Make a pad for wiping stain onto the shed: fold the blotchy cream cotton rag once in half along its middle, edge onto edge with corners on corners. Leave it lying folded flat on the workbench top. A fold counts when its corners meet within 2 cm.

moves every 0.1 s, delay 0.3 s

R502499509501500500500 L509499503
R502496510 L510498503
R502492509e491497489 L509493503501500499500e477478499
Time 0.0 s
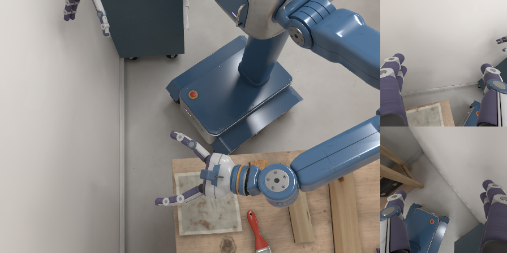C571 R421694401480581444415514550126t500425646i512574647m488574647e473596489 L489666282410537522518486597126t500575645i512426647m488426647e614625311

R502487509e490491489 L509487503e478471499
R502482509e489485488 L509482504e479467499
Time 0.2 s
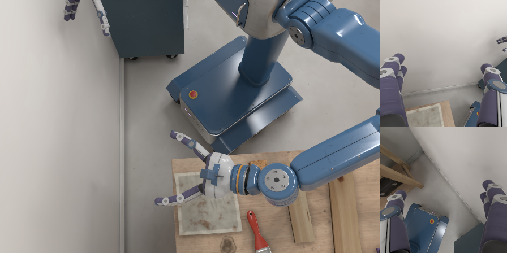C571 R422694401481581445415514550126t500425646i512574647m488574647e473595488 L489666282410537522518486597126t500575645i512426647m488426647e614625311

R502477509e491482489 L509477504e479464499
R503472510e493481491 L510472503e479462501
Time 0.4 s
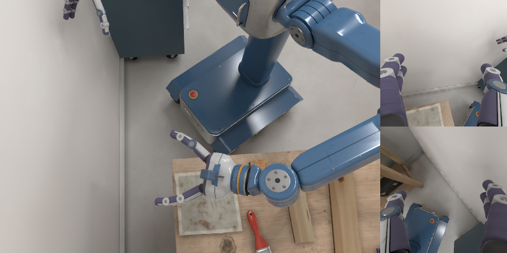C571 R422692401481581445415514550126t500425646i512574647m488574647e474594488 L489664282410537522518485597126t500575645i512426647m488426647e614624311

R503473510e493482491 L510473503e479463500
R502477510e491483489 L510477504e479465499
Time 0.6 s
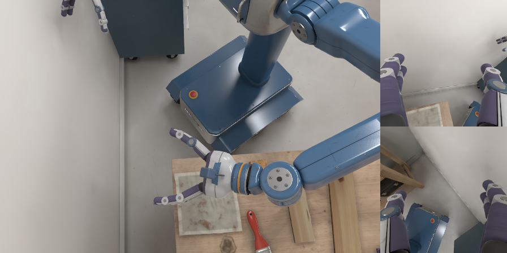C571 R421688401481581445415514550126t500425646i512574647m488574647e473590488 L489659282410538522518485597126t500575645i512426647m488426647e613620311

R502480509e489484487 L509480504e479465499
R502479509e489483487 L509480504e478464499
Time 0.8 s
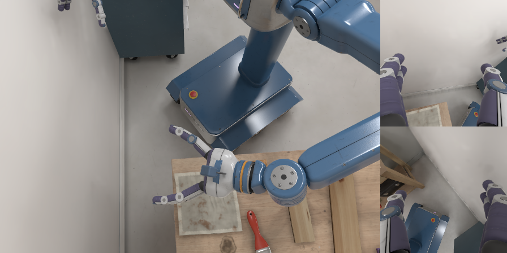C571 R422682401480581445415514550126t500425646i512574647m488574647e474585489 L489653282410538522518485597126t500575645i512426647m488426647e614615311

R502478509e489482488 L510479504e478464499
R503478510e489483488 L510478504e478464499
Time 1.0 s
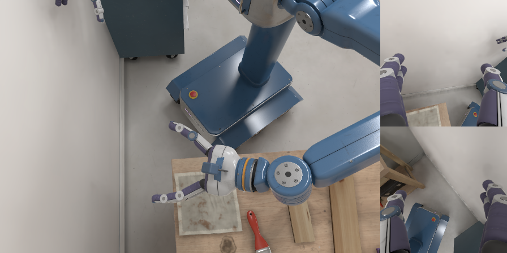C571 R421677401480581445415514550126t500425646i512574647m488574647e474581489 L489649282410538522518485597126t500575645i512426647m488426647e614610311

R503479510e489483488 L510479504e477464499
R502478510e489482487 L510479503500500499500e477463499
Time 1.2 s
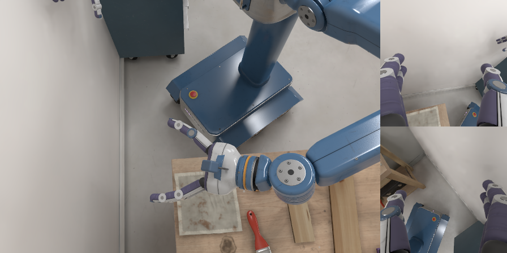C571 R421673401481581445415514550126t500425646i512574647m488574647e474576489 L489644282410538522518485597126t500575645i512426647m488426647e614605311

R502478510e490483487 L510479503e478463499
R502478510e490483487 L510478504e478463500
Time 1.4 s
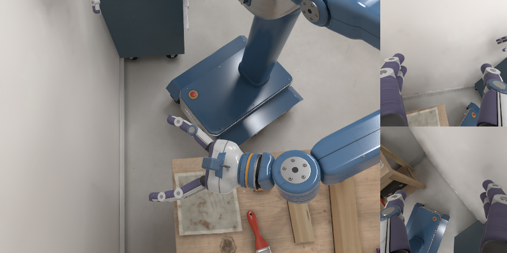C571 R422668401481581445415514550126t500425646i512574647m488574647e474572489 L489639282410538522518485597126t500575645i512426647m488426647e614601311

R503479510e489483487 L511479504e478464499
R503478510e489482487 L511478504e478463499
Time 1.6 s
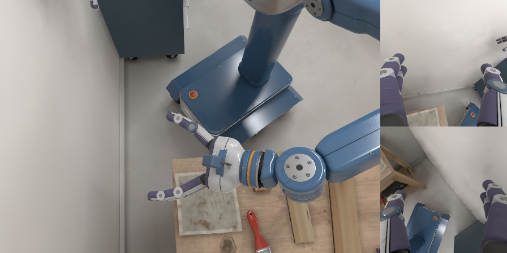C571 R421663401481581445415514550126t500425646i512574647m488574647e474567489 L489635282410538522518485597126t500575645i512426647m488426647e614596311

R503478510e489482487 L511478504e477462499
R502481510e488483486 L511481504499501499500e477463499
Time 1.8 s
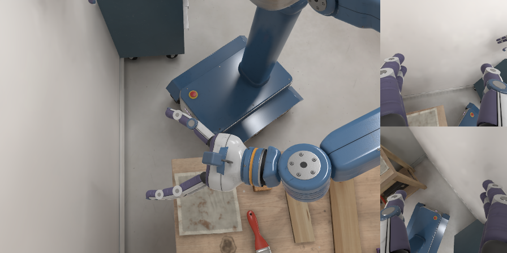C571 R421659401481581445415514550126t500425646i512574647m488574647e474562489 L489630282410538523518485597126t500575645i512426647m488426647e614592311

R502486510e486486485 L511486503e477466498
R502492511e487494486 L511494503e476473498
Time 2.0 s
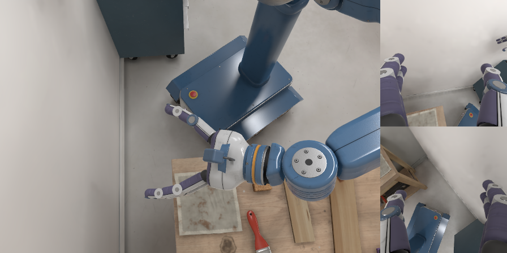C571 R422653401481581445415514550126t500425646i512574647m488574647e474555489 L489625282410538523518485597126t500575645i512426647m488426647e614585311

hold
L511501504
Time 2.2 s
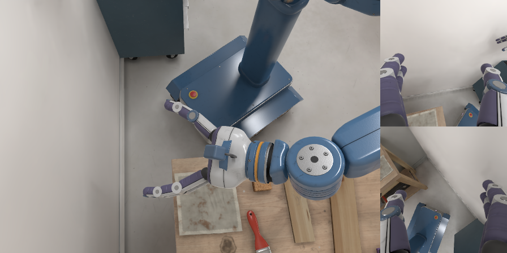C571 R421650401481581445415514550126t500425646i512574647m488574647e474553489 L489621282410538523519486597126t500575645i512426647m488426647e614583311

L511500504
R503498511
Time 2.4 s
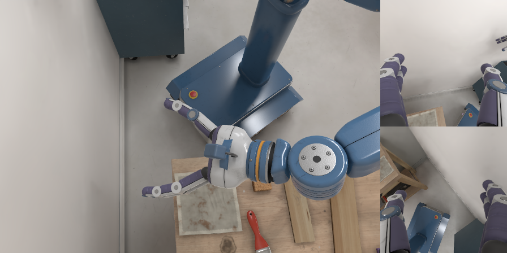C571 R421649401481581445415514550126t500425646i512574647m488574647e473550489 L489621282410538523519485597126t500575645i512426647m488426647e614580311

hold
L511503504t500488500i500512500m500512500
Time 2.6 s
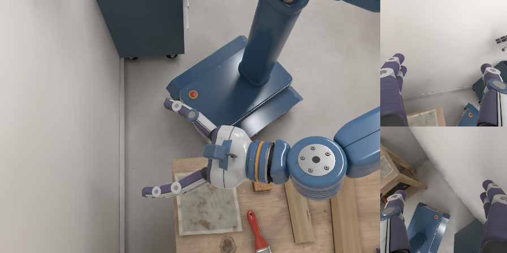C571 R421649401481581445415514550126t500425646i512574647m488574647e473551489 L489621282410538523519485597126t500575645i512426647m488426647e614580311

L512507504
L513513504500502499500t500489500i500511500m500511500
L513521505500503499500t500493499i500510499m500510499
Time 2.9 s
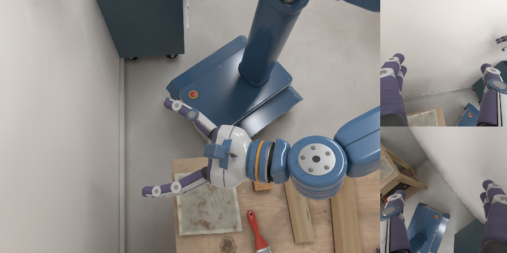C571 R421649401481581445415514550126t500425646i512574647m488574647e473551489 L489621282410538523519485597126t500575645i512426647m488426647e614580311

L513528505500503500500t500494500i500511500m500511500
L514533506500503500500t500494500i500511500m500511500
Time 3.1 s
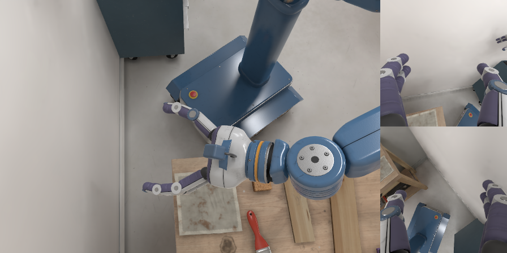C571 R421649401481581445415514550126t500425646i512574647m488574647e473551489 L489622282410538523519485597113t500566646i512436647m488436647e614581311

L515535506500503500500t500494500i500512500m500512500
L514535506500502501500t500493500i500512500m500512500
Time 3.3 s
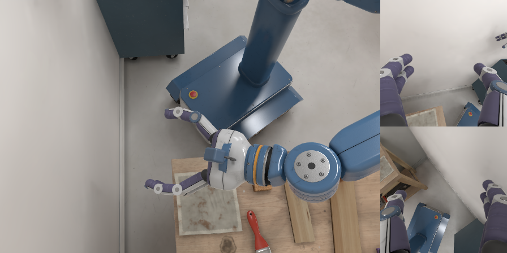C571 R421649401481581445415514550126t500425646i512574647m488574647e473551489 L489627282411538525521485597103t500561646i512441647m488441647e614583309

L514534506500501501500t500492500i500512500m500512500
L513532506500499501500t500491500i500512500m500512500
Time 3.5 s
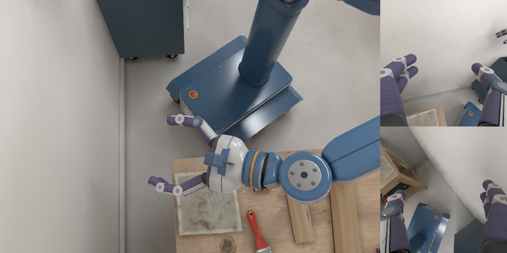C571 R421649401481581445415514550126t500425646i512574647m488574647e473551489 L490634283411536527523485596092t500558646i512448647m488448647e613586308

L513532506t500491500i500512500m500512500
L513531505499498500500t500491500i500506500m500506500
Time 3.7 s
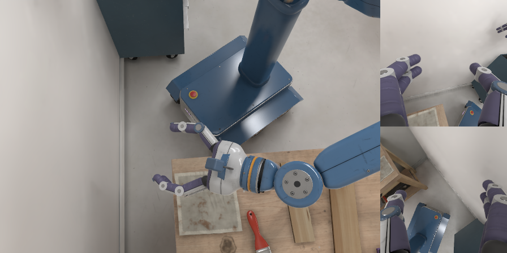C571 R421649401481581445415514550126t500425646i512574647m488574647e473551489 L490642283411535529525485596081t500554646i512455647m488455647e611588306

L512531505497497499500t500491500i500505500m500505500
L512533505496496499500t500489500i500504500m500504500
